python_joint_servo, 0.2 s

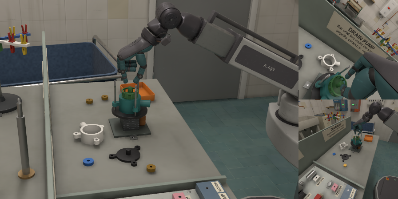R joints -9 116 100 -5 -80 8, 674 101 171, 0 0 -100, 100 1 0, 3, tips 15 30 121, 16 61 122, 7 36 86, -9 31 77, -18 32 70. Torso joints 474. Base. Camera 734 1309 667, -9 -90 -42, -100 8 4
arm.servo_j([-0.159, 2.030, 0.100, -0.086, -1.388, 0.133])
arm.gripper.move(0.003)
arm.move_thumb(0.015, 0.030, 0.121)
arm.move_index(0.016, 0.061, 0.122)
arm.move_middle(0.007, 0.036, 0.086)
arm.move_ring(-0.009, 0.031, 0.077)
arm.move_little(-0.018, 0.032, 0.070)
torso.move(0.474)
base.move(0.000, 0.000, 0.000)

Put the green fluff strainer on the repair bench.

arm.servo_j([-0.159, 2.029, 0.099, -0.086, -1.387, 0.133])
arm.gripper.move(0.008)
arm.move_thumb(0.015, 0.028, 0.122)
arm.move_index(0.015, 0.067, 0.122)
arm.move_middle(0.007, 0.036, 0.087)
arm.move_ring(-0.010, 0.031, 0.078)
arm.move_little(-0.018, 0.032, 0.071)
